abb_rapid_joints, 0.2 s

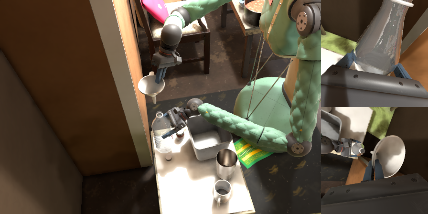R joints 65 1 -60 97 45 -96 128, 747 282 880, 38 32 -87, 69 53 49, 6. L joints 8 35 -29 111 -19 -56 -120, 773 303 549, 90 18 -41, 20 -98 0, 95. Torso joints 492. Camera 754 1245 1866, 0 -64 -77, -99 12 -10
T_ROB_R: MoveAbsJ [65.0,1.0,-59.5,97.1,45.4,-96.3,127.9], vmax, fine, tool0;
T_ROB_R: g_MoveTo 5.6;
T_ROB_L: MoveAbsJ [7.8,34.7,-28.7,111.1,-19.5,-56.0,-119.8], vmax, fine, tool0;
T_ROB_L: g_MoveTo 95.3;
Set_torso [491.9];

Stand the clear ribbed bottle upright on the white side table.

T_ROB_R: g_MoveTo 6.2;
T_ROB_L: MoveAbsJ [8.1,34.9,-28.7,111.7,-18.8,-56.8,-120.1], vmax, fine, tool0;
T_ROB_L: g_MoveTo 92.6;
